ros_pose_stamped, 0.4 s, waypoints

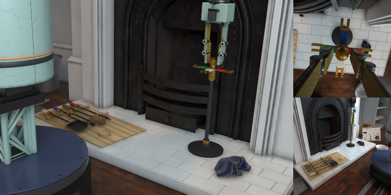R 836 -306 498, 0 0 -100, -4 -100 0, 49. Base. Camera -619 -953 794, 79 54 -30, 58 -82 3
pose: {position: {x: 0.8365, y: -0.3058, z: 0.4979}, orientation: {x: -1.000, y: 0.022, z: 0.001, w: 0.000}}
gripper: {position: 0.0485}
base: {forward: 0.0000, left: 0.0000, turn_left: 0.000}

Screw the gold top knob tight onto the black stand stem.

pose: {position: {x: 0.8364, y: -0.3057, z: 0.4978}, orientation: {x: -0.954, y: -0.301, z: 0.001, w: 0.000}}
base: {forward: 0.0000, left: -0.0002, turn_left: 0.000}
